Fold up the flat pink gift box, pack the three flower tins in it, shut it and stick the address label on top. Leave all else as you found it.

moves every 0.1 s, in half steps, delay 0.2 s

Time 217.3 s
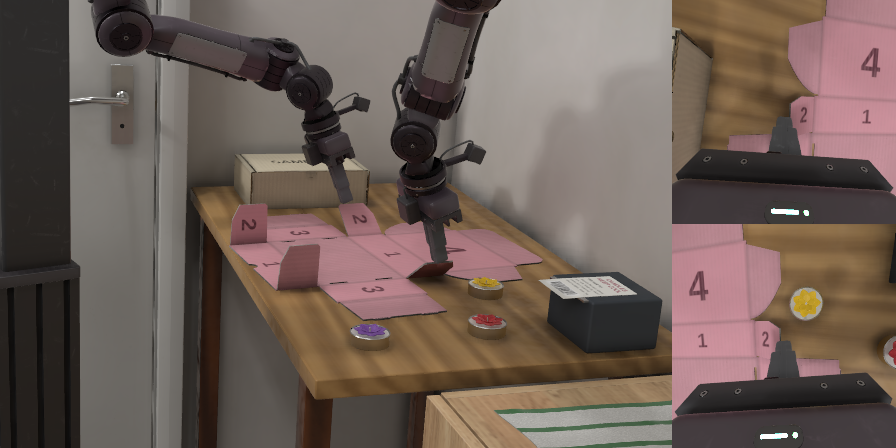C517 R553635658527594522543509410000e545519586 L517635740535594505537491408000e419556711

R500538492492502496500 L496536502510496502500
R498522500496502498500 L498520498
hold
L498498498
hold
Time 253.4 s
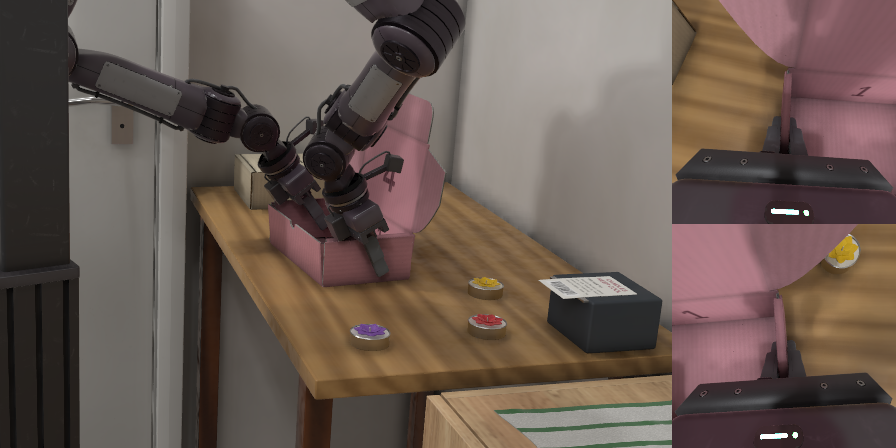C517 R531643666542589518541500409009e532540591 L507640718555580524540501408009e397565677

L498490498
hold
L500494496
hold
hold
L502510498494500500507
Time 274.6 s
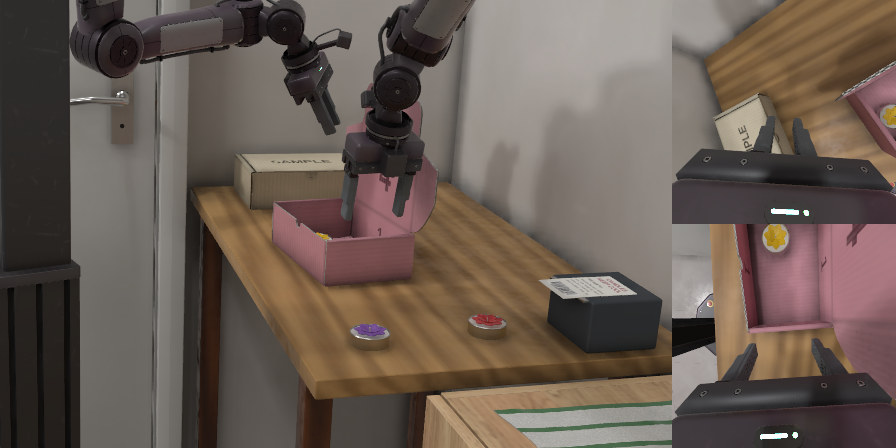C517 R527618656491598520591500541076e547512579 L509605755543588519480530407024e416564693

R566504415486500495500
R574504424486500493500
R580508430486500493500
R583512438488500493500
R583516442488500495500
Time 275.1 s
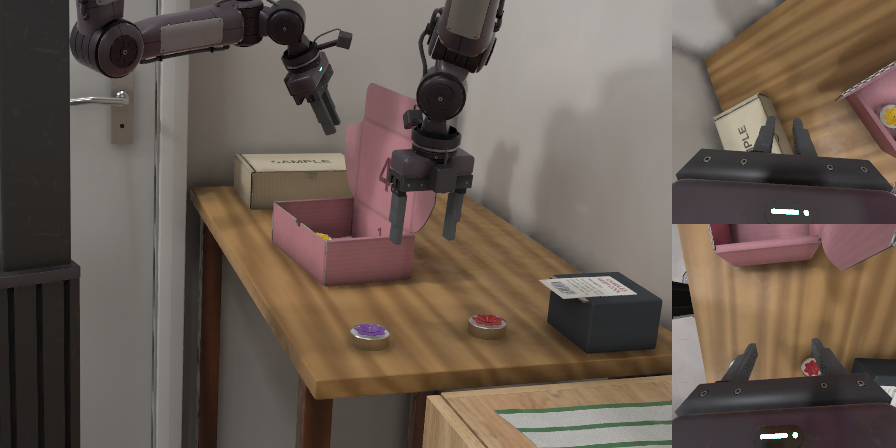C517 R545619632497600507591500541076e547507566 L509605755543588519480530407024e416564693

R570536451
R554552465498500498500
R527536479
R506510494
hold
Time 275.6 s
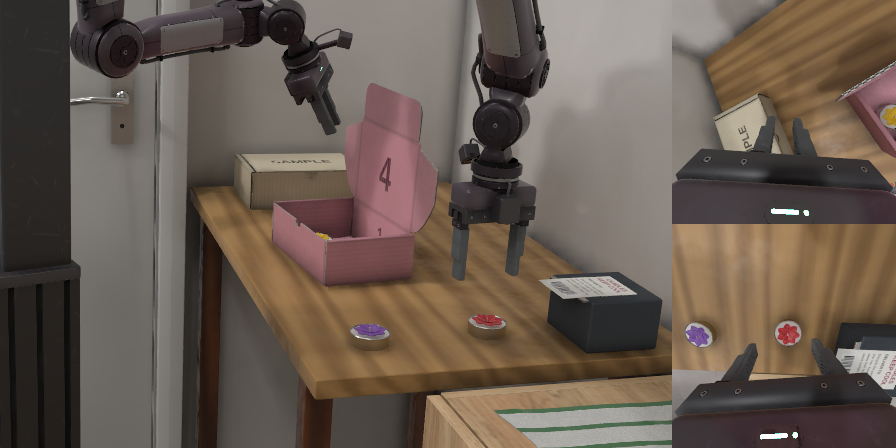C517 R566628617500600500591501541076e547508565 L509605755543588519480530407024e416564693

hold
hold
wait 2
R496498502
R496498502
hold
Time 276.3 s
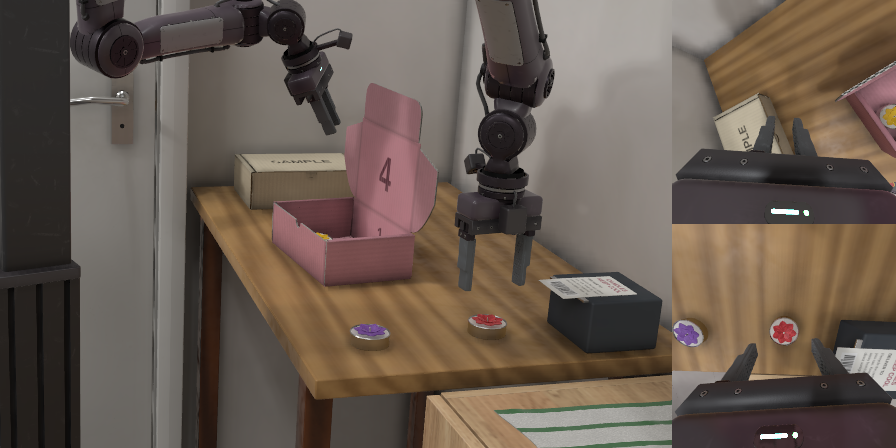C517 R567630617500600500591500541076e546509566 L509605755543588519480530407024e416564693

hold
R498532500
R498564500
R496574500
R498566502
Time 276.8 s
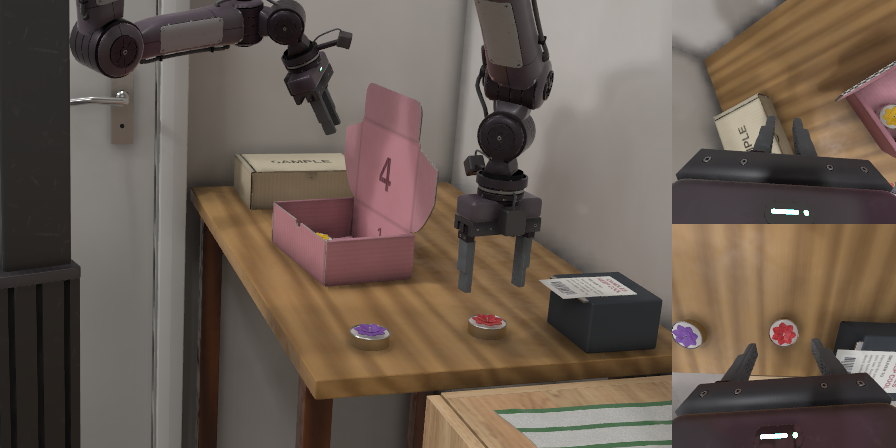C517 R567632617500600500591500541076e546511567 L509605755543588519480530407024e416564693

R498540500
hold
R498498498
R498498498500500500473
hold
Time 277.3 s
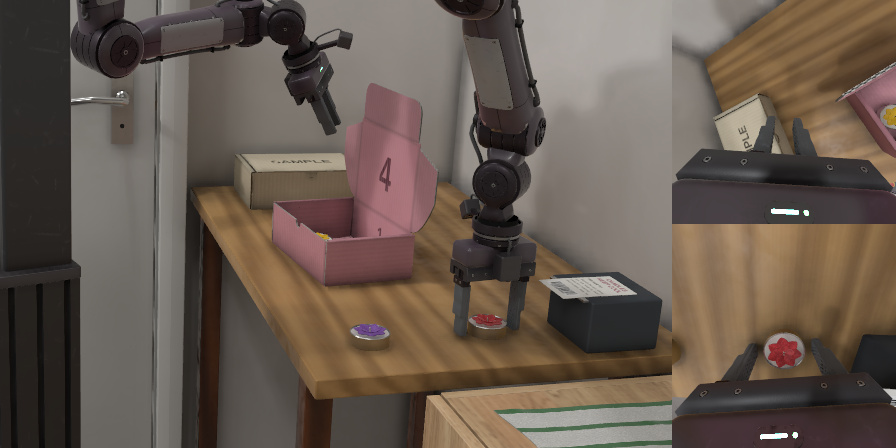C517 R566646617500600500591500541076e544519574 L509605755543588519480530407024e416564693

R498498500
hold
hold
hold
hold
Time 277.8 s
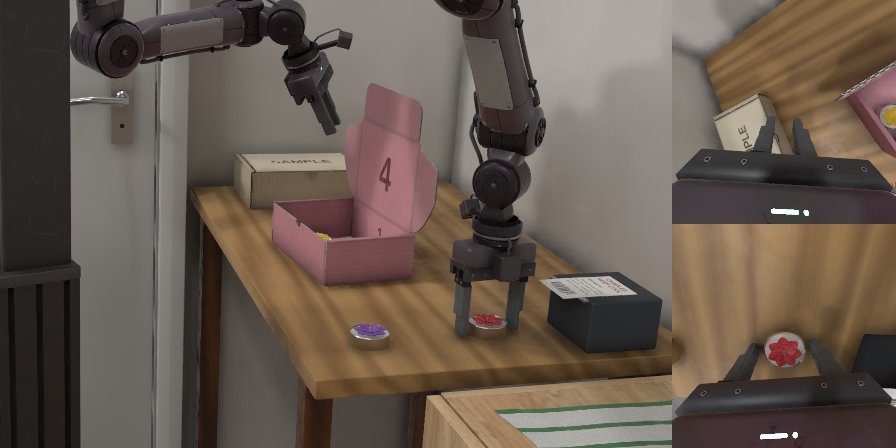C517 R566646617500600500591500541065e544519574 L509605755543588519480530407024e416564693

hold
R498492500
R498466500
R500436500
R498412498e513446471
R498404498
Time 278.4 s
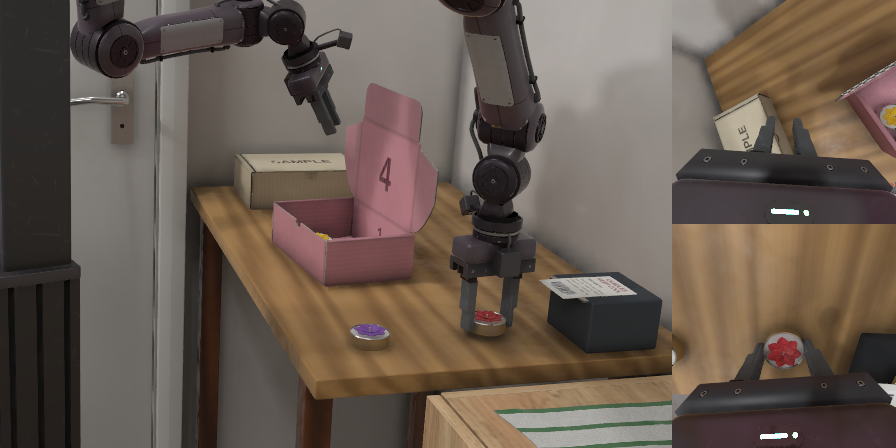C517 R566643617500600500591500541053e545517572 L509605755543588519480530407024e416564693

R498438500
R496480500
hold
hold
hold
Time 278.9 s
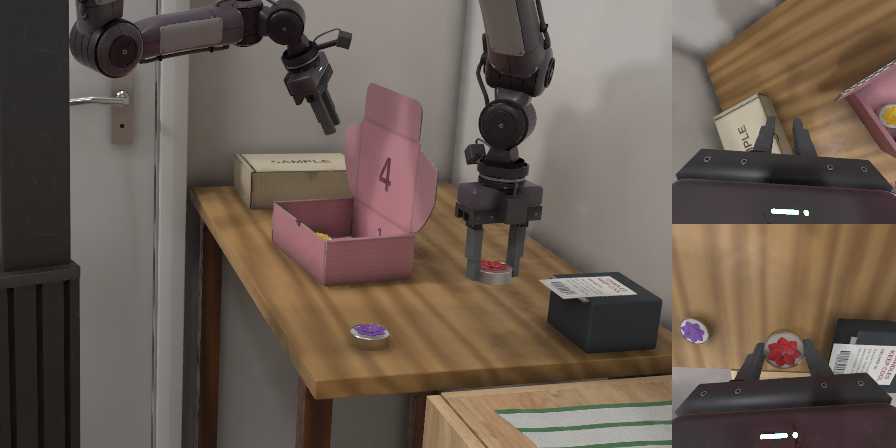C517 R566626617500600500591500541053e547507565 L509605755543588519480530407024e416563693

R475472513
R450450530
R432460545
R417482552
R415492558
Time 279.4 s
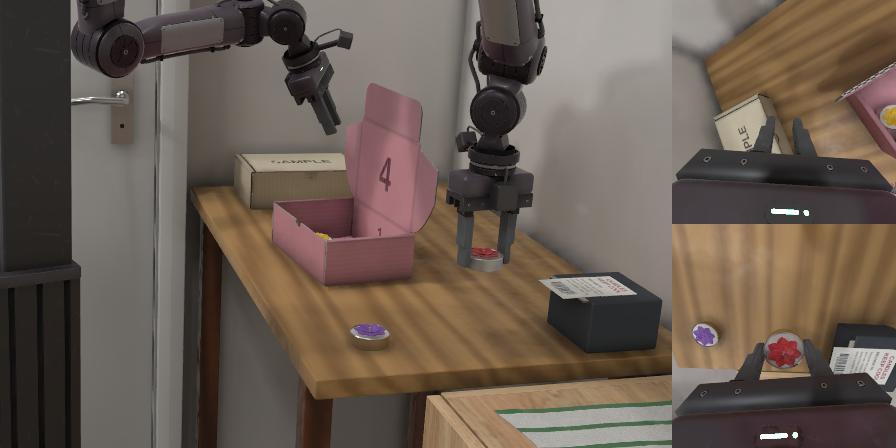C517 R562621621500600500591500541053e547505564 L509605755543588519480530407024e416563693

R417496562
R421498568
R428498573
R434498577e496516584
R438500581
